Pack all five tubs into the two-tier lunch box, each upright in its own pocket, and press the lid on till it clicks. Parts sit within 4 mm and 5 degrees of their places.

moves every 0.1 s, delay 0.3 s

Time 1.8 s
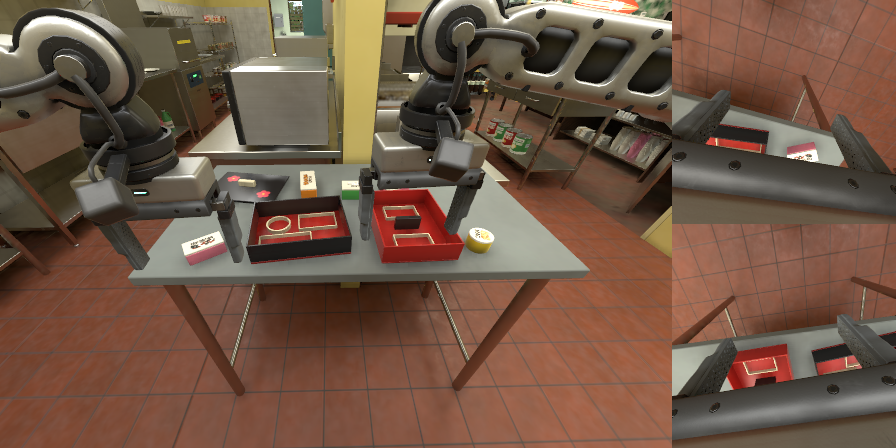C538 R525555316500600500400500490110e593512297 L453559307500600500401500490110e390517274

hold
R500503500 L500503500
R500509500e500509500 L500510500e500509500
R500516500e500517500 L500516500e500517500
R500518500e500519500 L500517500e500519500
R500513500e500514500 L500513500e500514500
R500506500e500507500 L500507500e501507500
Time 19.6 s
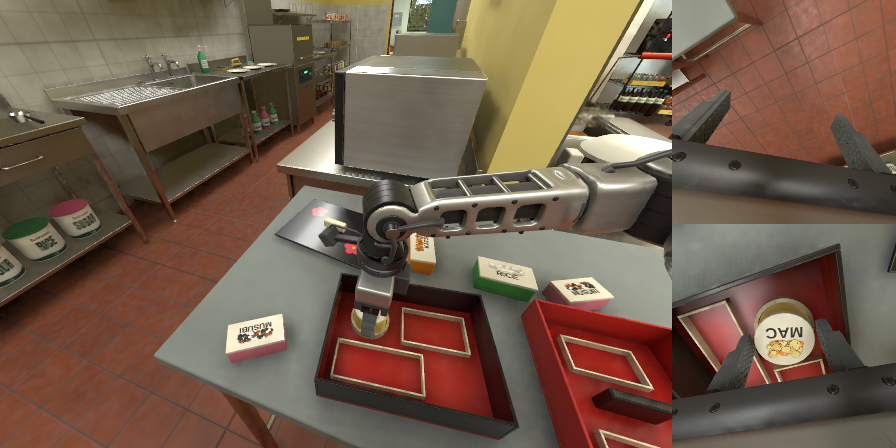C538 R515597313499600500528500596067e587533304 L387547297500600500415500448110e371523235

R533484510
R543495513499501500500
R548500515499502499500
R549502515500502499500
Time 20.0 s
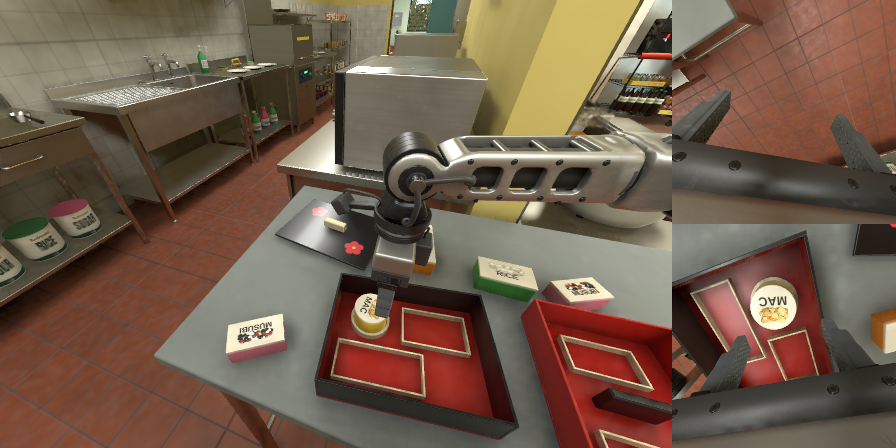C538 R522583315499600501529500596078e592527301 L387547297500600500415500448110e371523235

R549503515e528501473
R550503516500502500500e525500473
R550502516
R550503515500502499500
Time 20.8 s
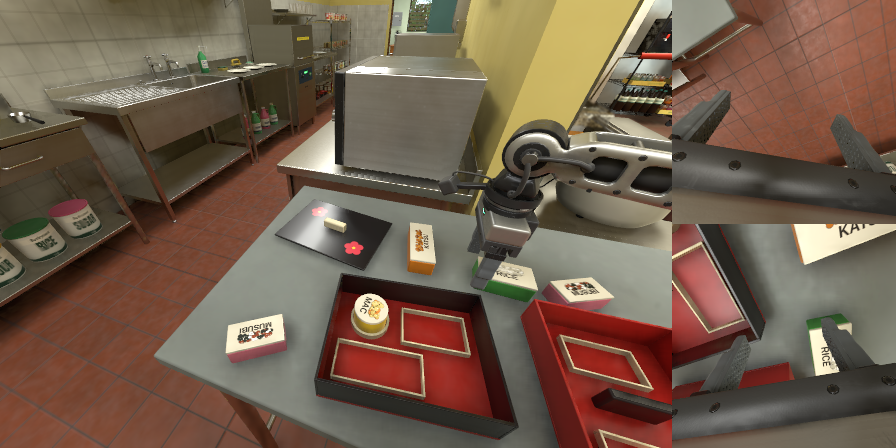C538 R565585328500600500534501594078e616529279 L387547297500600500415500448110e371523235

R526512508500501499500
R515507505
R506503502
hold
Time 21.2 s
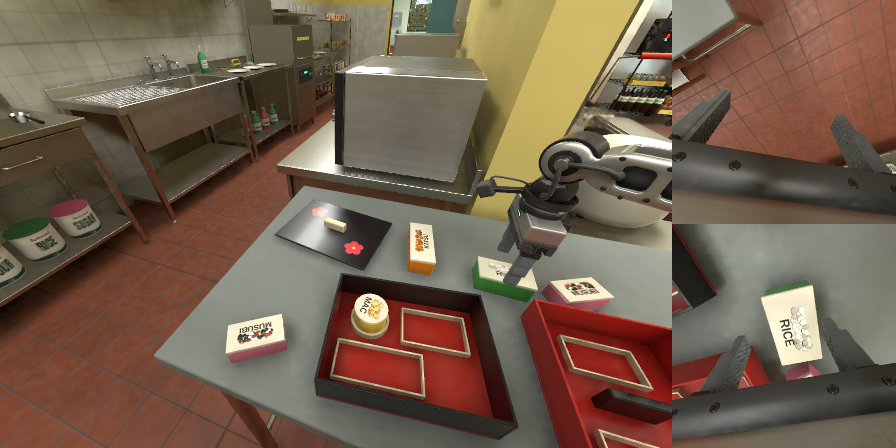C538 R583590333499600500535500594078e620531272 L387547297500600500415500448110e371523235

R500500500
hold
R500501500500500500496
R499503500
R499508500
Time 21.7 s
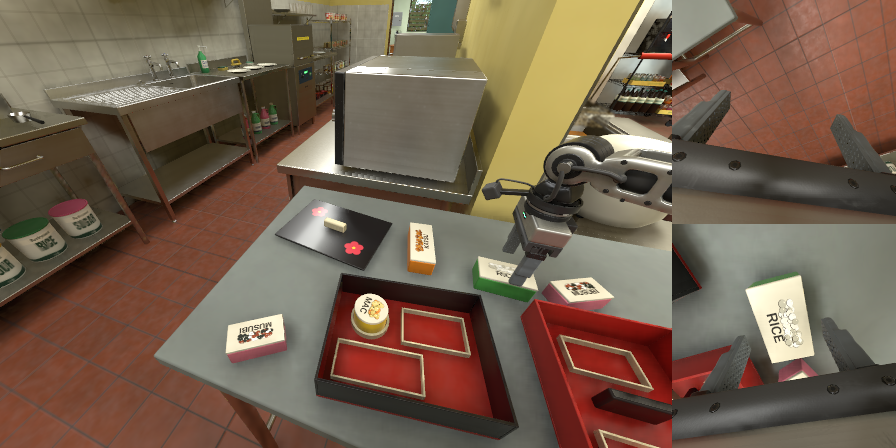C538 R586592334500600500536500593078e621531271 L387547297500600500415500448110e371523235

R499514500500499500500
R500518500
R500519500
R500516500
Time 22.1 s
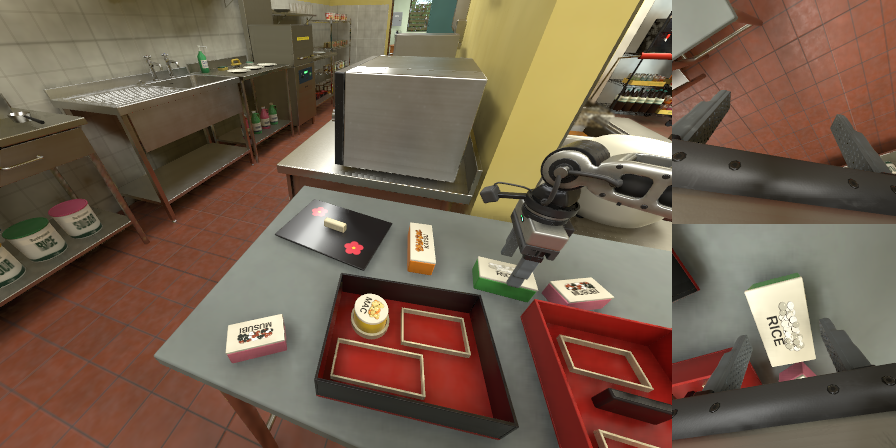C538 R585594334500600500536500593074e621532271 L387547297500600500415500448110e371523235

R500511500
R500506500
hold
hold
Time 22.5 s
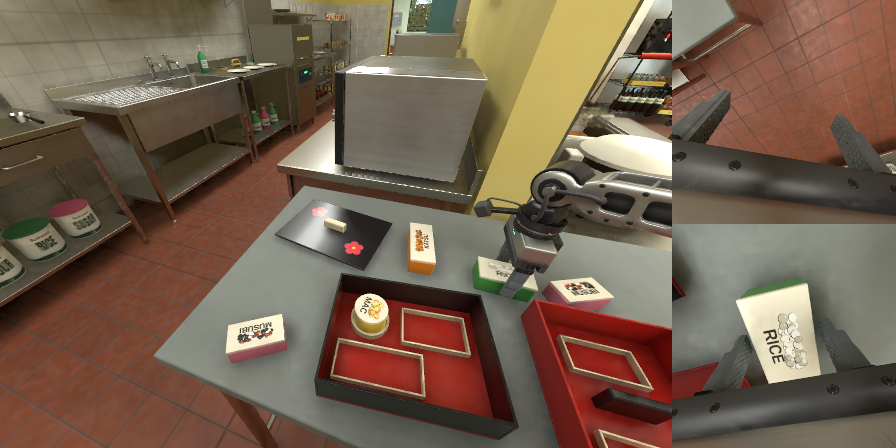C538 R585602334500600500535500594074e620534272 L387547297500600500415500448110e371523235

R500499501500500500479
hold
R500500500
hold
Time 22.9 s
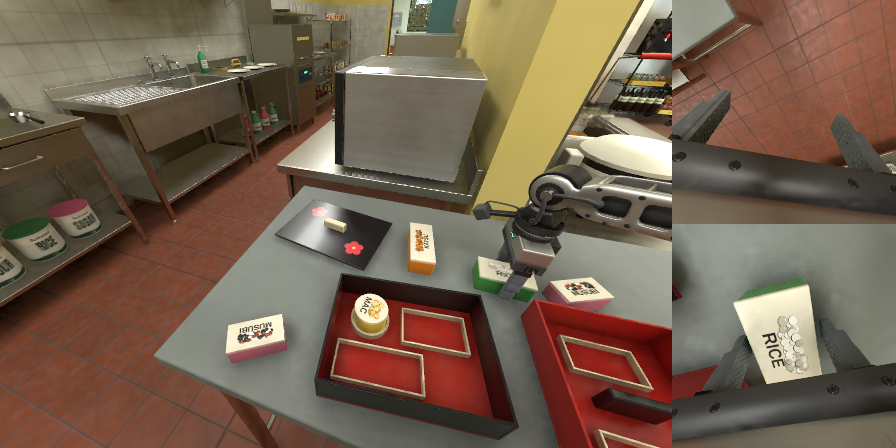C538 R585603334500600500535500594074e620534272 L387547297500600500415500448110e371523235

hold
R500497500
R500493500
R498483499
R495473496e502490497 Le500500499
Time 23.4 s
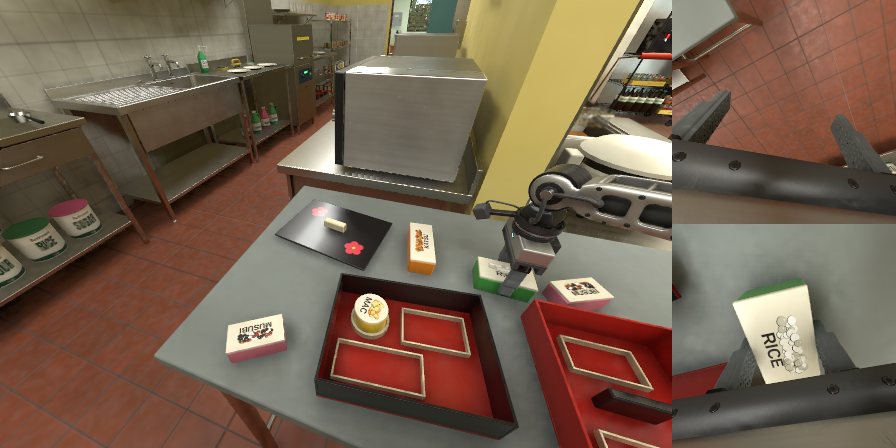C538 R585602334500600500535500594058e620534272 L387547297500600500415500448110e371523235

R488465492500499500500
R481462488500498500500
R473468484500497500500
R468476480500496500500
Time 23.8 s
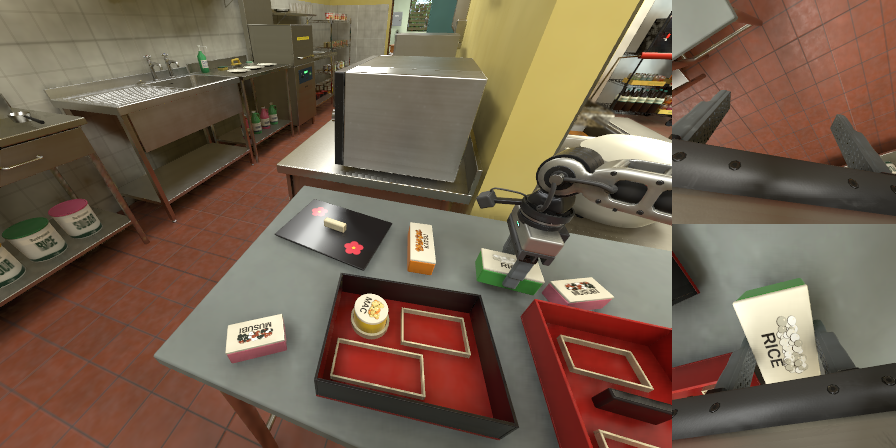C538 R584594333500600500535500594058e620532271 L387547297500600500415500448110e371523235

R463486477499496500500
R460494475500496500500
R459500474500496500500
R459503474500496501500e489496516
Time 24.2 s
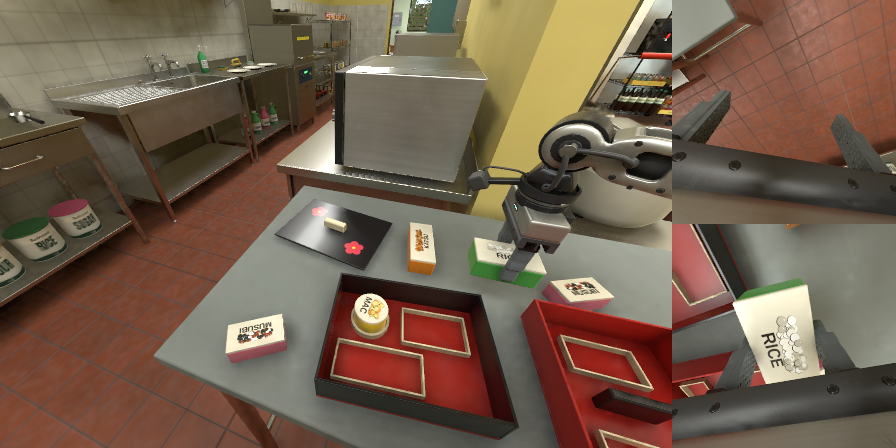C538 R571581325500600500530500595058e620529272 L387547297500600500415500448110e371523235

R460505475499496501500e488496518
R463506477499496500500e485499521
R472506483500497500500e487500517
R482504489
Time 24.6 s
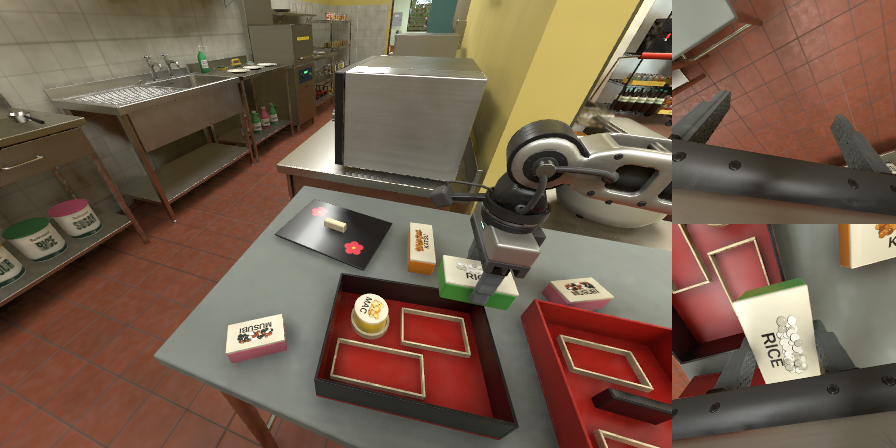C538 R553581314500600501524499597058e617528277 L387547297500600500415500448110e371523235

R492502494500499501500
hold
R500500500
hold
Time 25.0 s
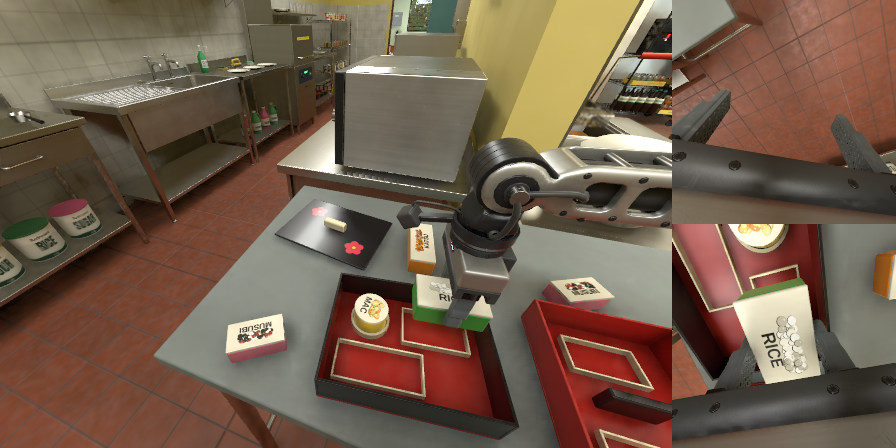C538 R542584307500600500521500598058e611527285 L387546297500600500415500448110e371523235

hold
R500502501
R500507501
R499515501
R499523500499500499500
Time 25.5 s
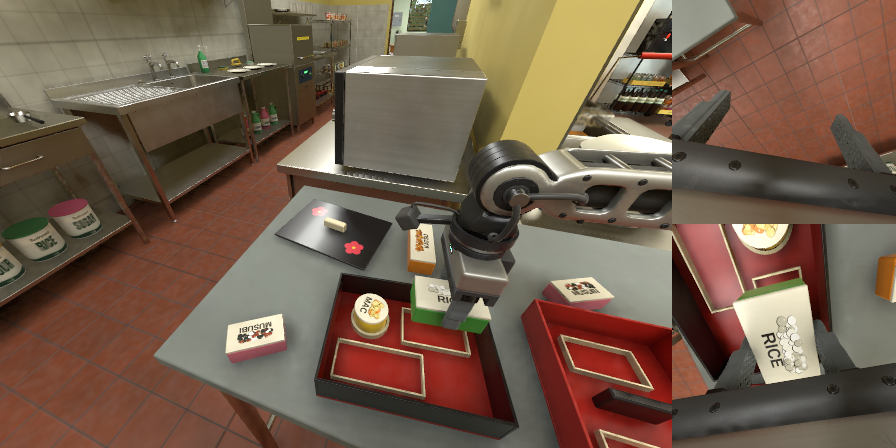C538 R542584307500600500520500598058e611527285 L387546297500600500415500448110e371523235

R500526500
R500525500
R500520500
R500514500
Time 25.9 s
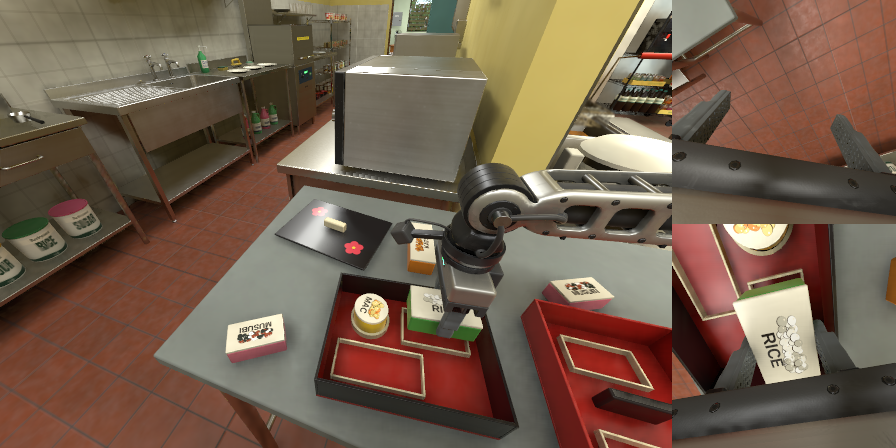C538 R542592307501600499520501598058e610530286 L387546297500600500415500448110e371523235

R500508500
R500505500
R500502500
hold
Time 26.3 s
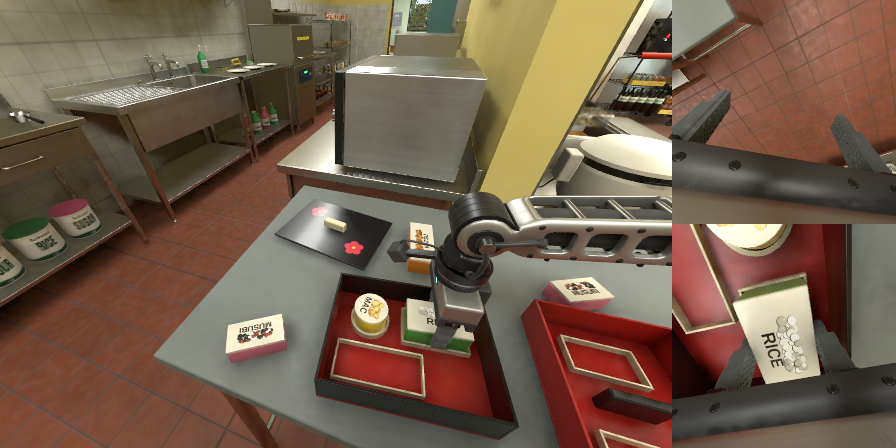C538 R542600307500600499520500598058e610534286 L387546297500600500415500448110e371523235

hold
R500500500
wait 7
R500500500500500500510
R500500500500500500509
hold
hold
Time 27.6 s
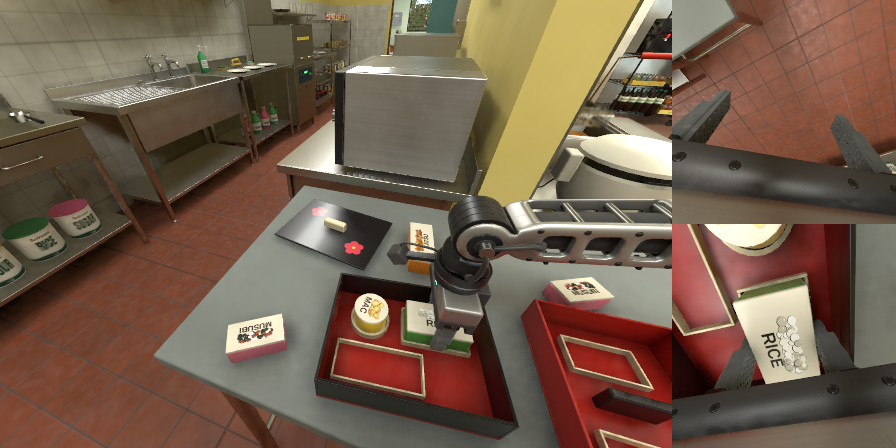C538 R542601307500600500520500598058e610534286 L387546297500600500415500448110e371523235

hold
R500497500
R500491500
R500479500
R500468501
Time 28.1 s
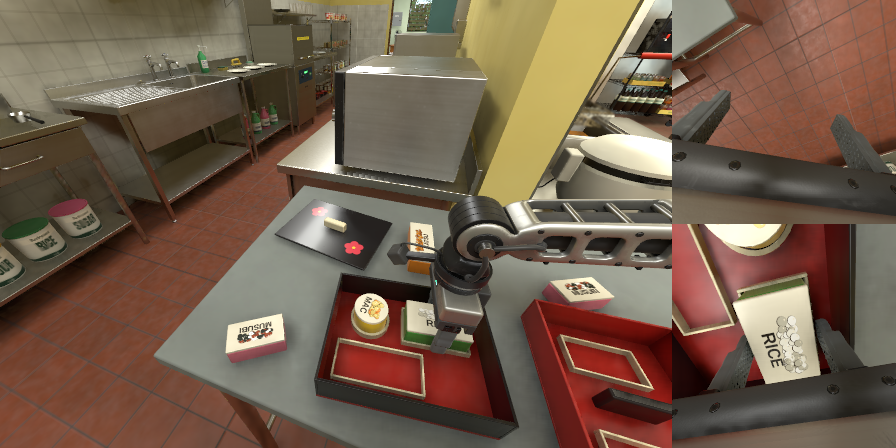C538 R542601307500600500520500598067e610534286 L387546297500600500415500448110e371523235

R501465505500495500500
R502469511500489500505
R503481521500482500500
R504493529500475500500
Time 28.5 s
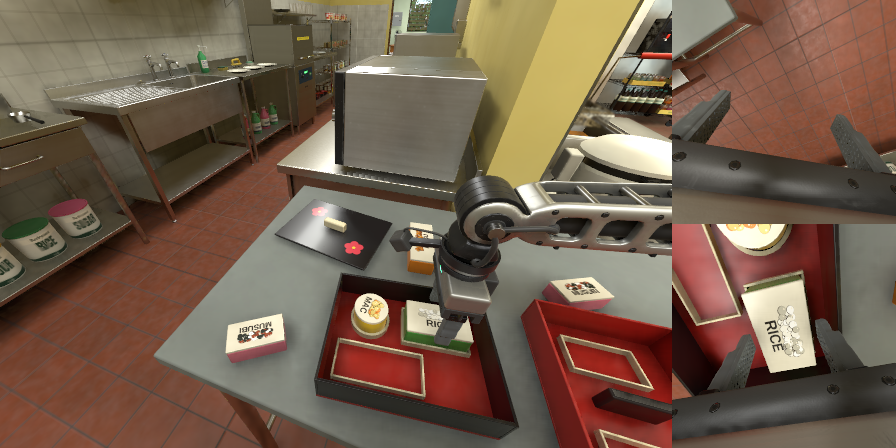C538 R542592308500600500520500598067e610531286 L387546297500600500415500448110e371523235

R504500533500471500500
R505503534500470500500
R505504535500469500500e491499509
R505505535500469500500e491499509
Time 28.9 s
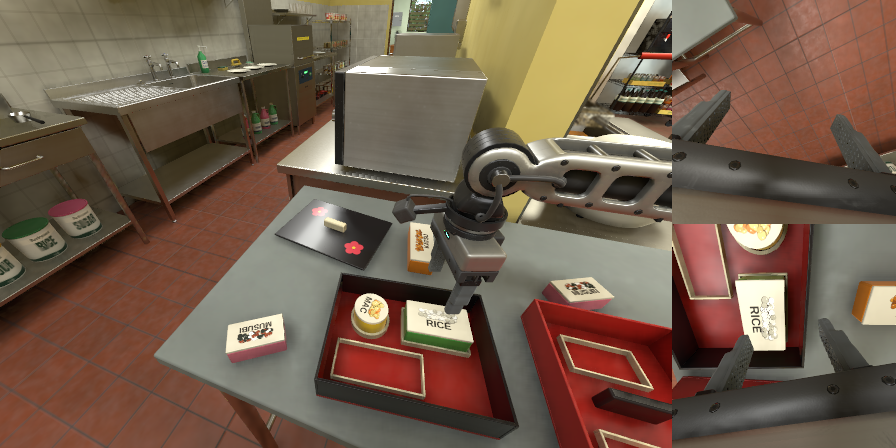C538 R543583316500600500494500600072e609528287 L387547297500600500415500448110e371523235

R505506534501469500500e489501510
R505507534501469500500
R505508535500469500500
R505509535500468500500
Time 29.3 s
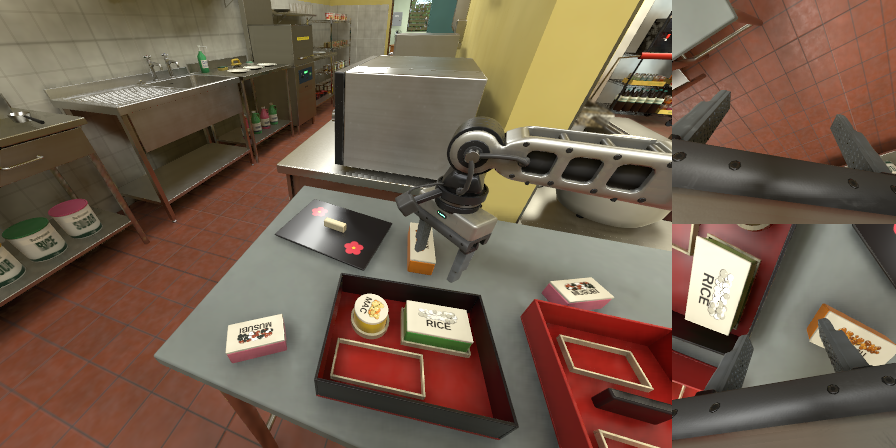C538 R545585331500600499450501587072e605529291 L387547297500600500415500448110e371523235

R505510533501470500500
R504509530501472500500
R503506523501478500500
R502504515500486500500
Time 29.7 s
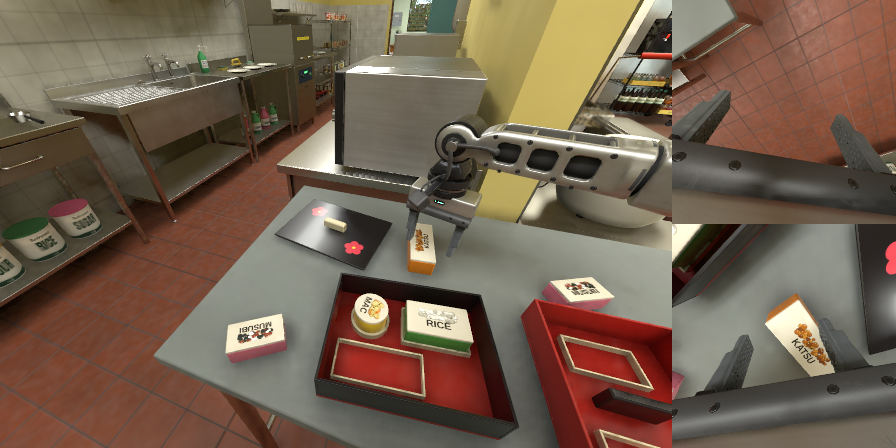C538 R548588347500600499416501554072e599530296 L387546297500600500415500448110e371523235

R501502507500493500500
R500501502
hold
hold
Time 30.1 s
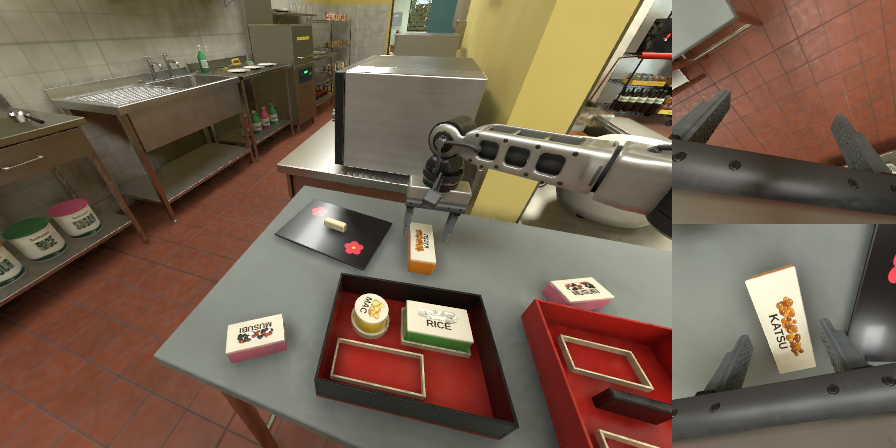C538 R549591357500600499403500524072e593532300 L387546297500600500415500448110e371523235

R500505501500500500496
R500511501
R500519500
R500523500
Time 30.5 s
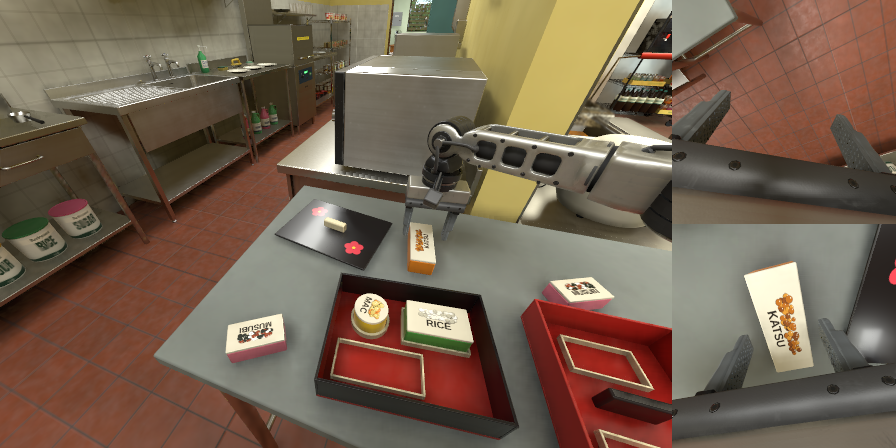C538 R549592357500600500403500522072e593532300 L387547297500600500415500448110e371523235

R500520500
R500512500501500500480
R500505500
hold
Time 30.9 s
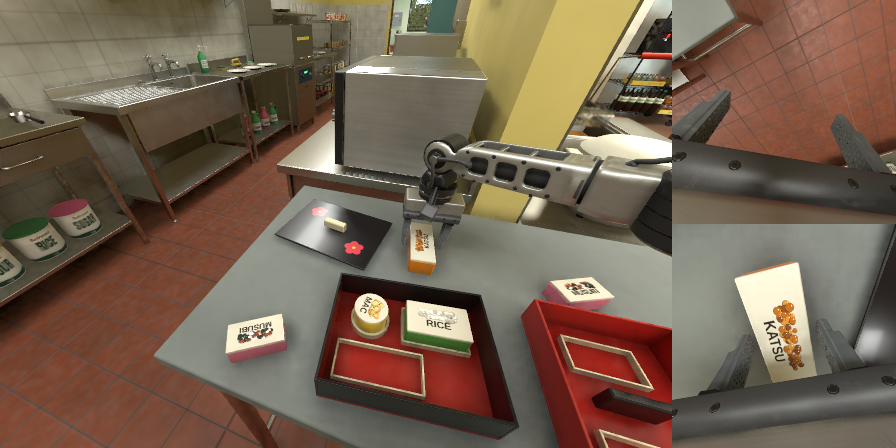C538 R549600358500600499402500522068e592536301 L387546297500600500415500448110e371523235

R500498500
R500491499500501500496
R497477494500505500500
R493466487500509500500
R488464476500516500500
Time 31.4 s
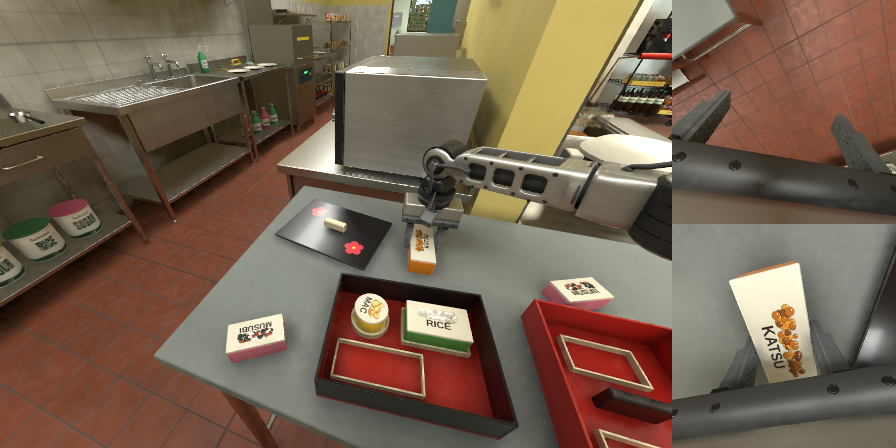C538 R549602358500600500402500522052e592537300 L387547297500600500415500448110e371523235

R483466466500523500500e510482493
R480473460500527500500 Le500500500
R478481457499529500500
R477489455499531501500
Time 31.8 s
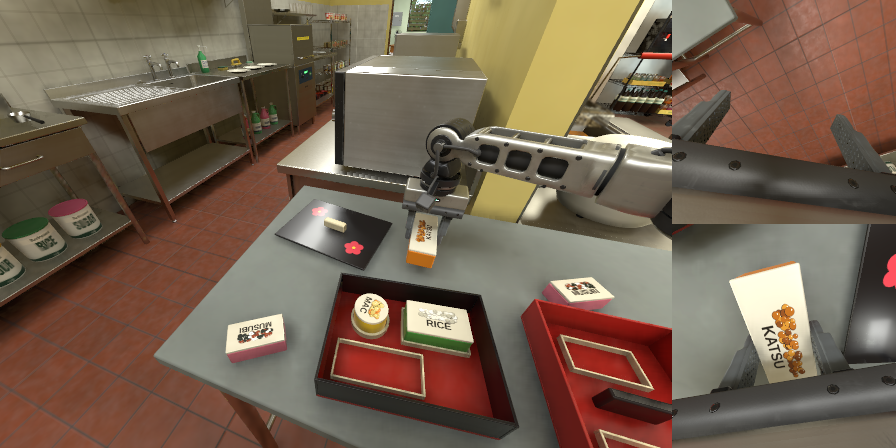C538 R546589352500600501407500536052e595532299 L387547297500600500415500448110e371523235

R476497454499532501500
R476499454500532500500
R476499453500532500500
R476500453499532500500
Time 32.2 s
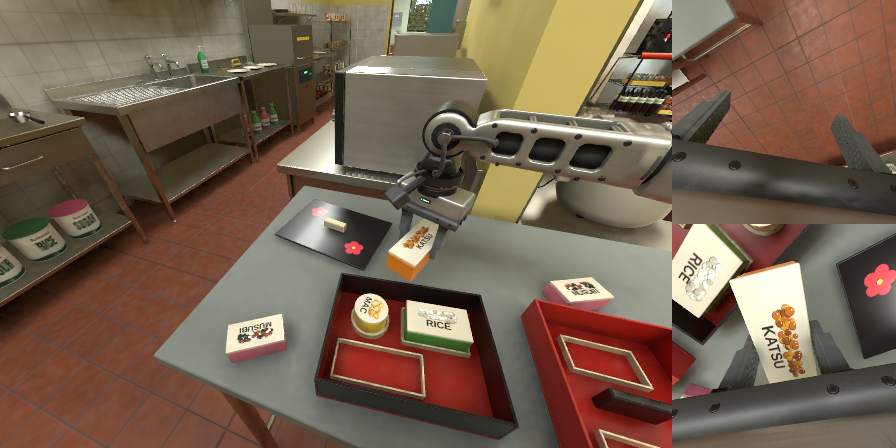C538 R537581333500600501431500572052e599526296 L387546297500600500415500448110e371523235

R476502454499532501500
R477505455500532501500
R478506458500530500500
R483506468499523500500
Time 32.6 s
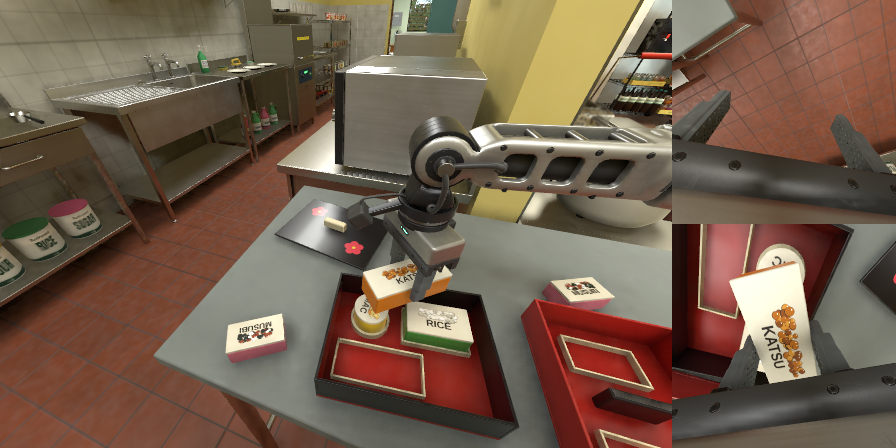C538 R526581313500600500472500596052e597525298 L387546297500600500415500448110e371523235

R489505480499515500500
R495502490
R499500497500502500500
hold
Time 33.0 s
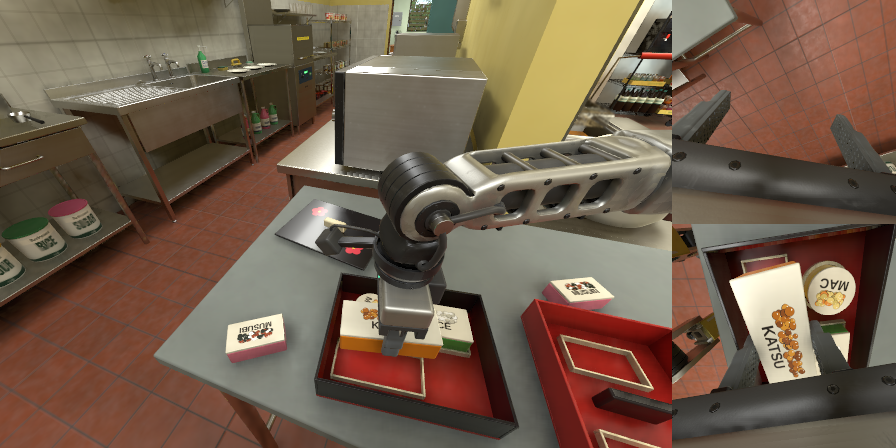C538 R517583295500600501514499599052e589525302 L387546297500600500415500448110e371523235

hold
R500503500
R500509500
R500517500
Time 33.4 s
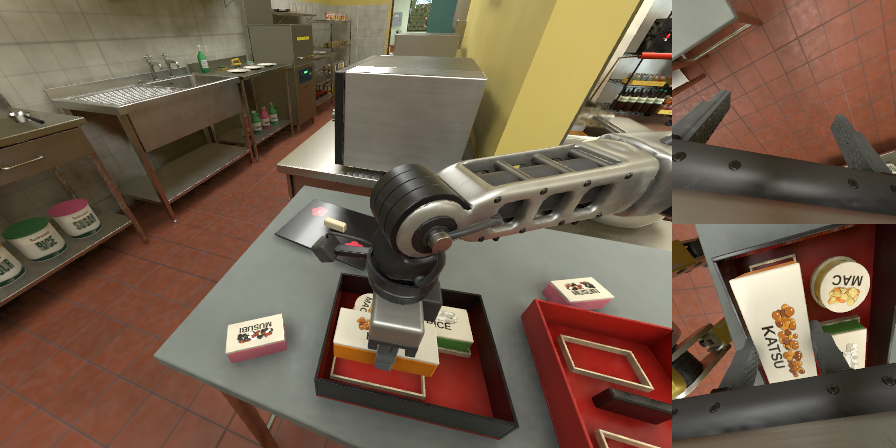C538 R516584293500600500520500598052e587525303 L387546297500600500415500448110e371523235

R500523501
R500525501
R500523500e499509502
R500518499
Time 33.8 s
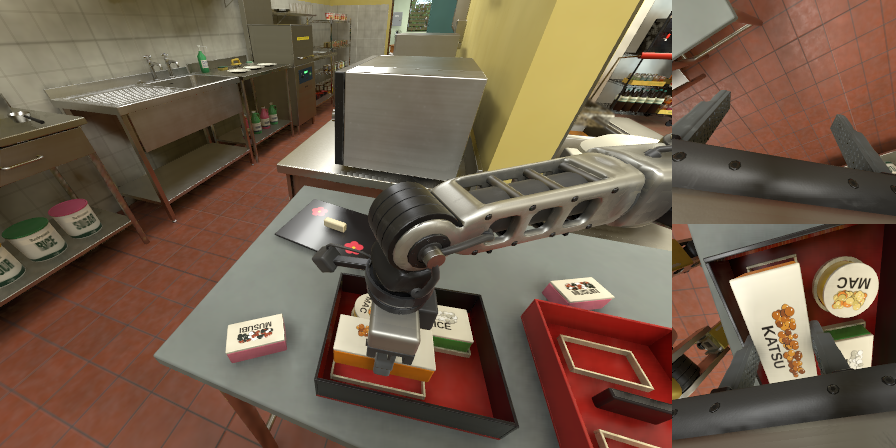C538 R516589293500600500520500598052e587528303 L387546297500600500415500448110e371523235

R500512500
R500507500
R500504500
R500502500
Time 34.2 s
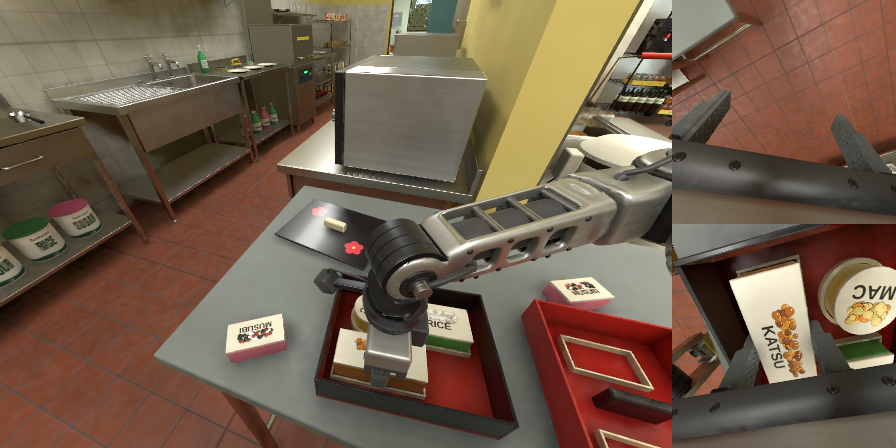C538 R516599293500600500520500598052e586532304 L387546297500600500415500448110e371523235

hold
hold
R500500500
hold
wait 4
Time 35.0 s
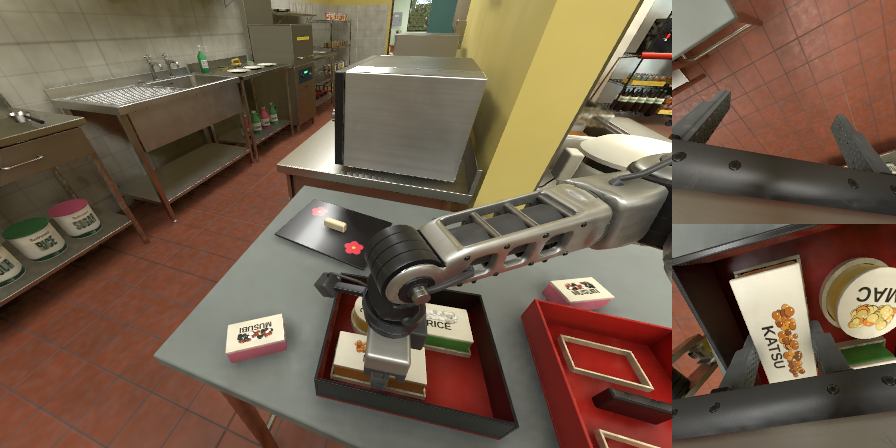C538 R516600293500600500520500598052e586534304 L387546297500600500415500448110e371523235

hold
hold
R500500500500500500510
R500500500500500500509
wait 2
R500499500
R500497500
R500491500
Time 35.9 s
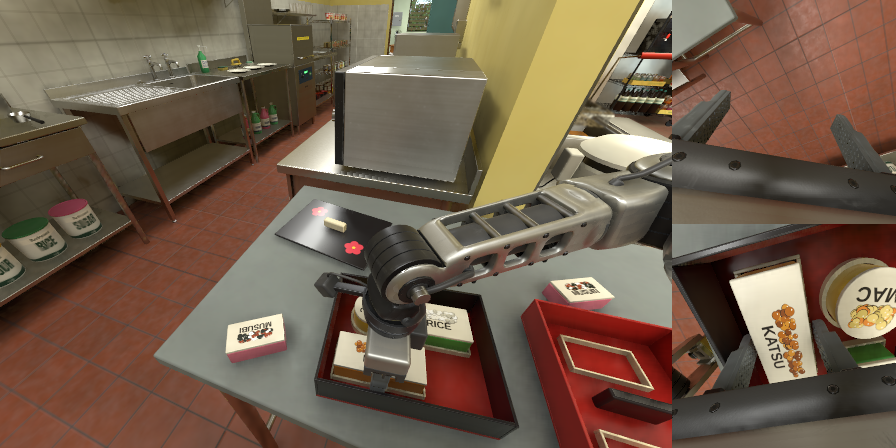C538 R516600293500600500520500598061e586534304 L387546297500600500415500448110e371523235

R500479500
R498468500500499500500
R491466502499497500500
R481472504499495500507
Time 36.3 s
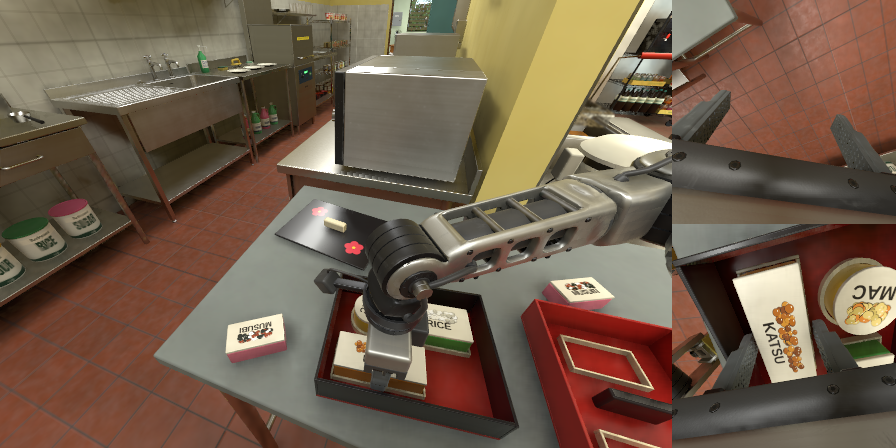C538 R516597293500600500520500598061e587533304 L387546297500600500415500448110e371523235

R468484507500492500500
R458495509500489500500
R452502510500488500500
R450506511500487500500
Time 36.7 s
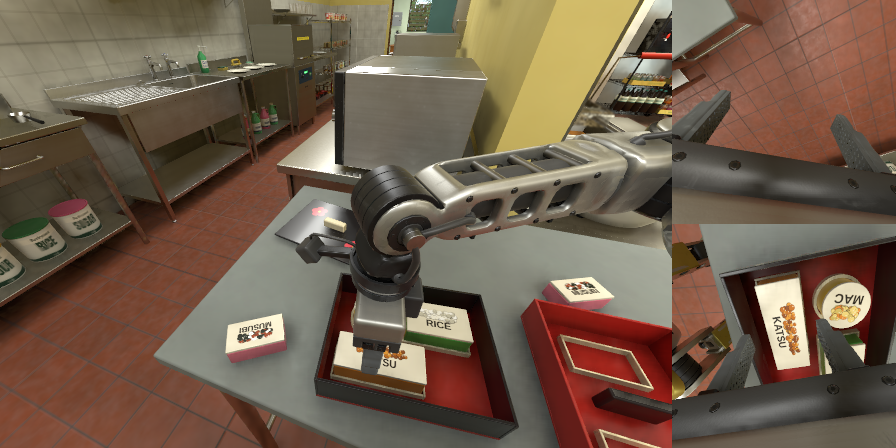C538 R510584294500600500515500599068e583526305 L387546297500600500415500448110e371523235

R450510511501487500500
R452513511501487501500
R455515510500488501500
R459515509500489501500
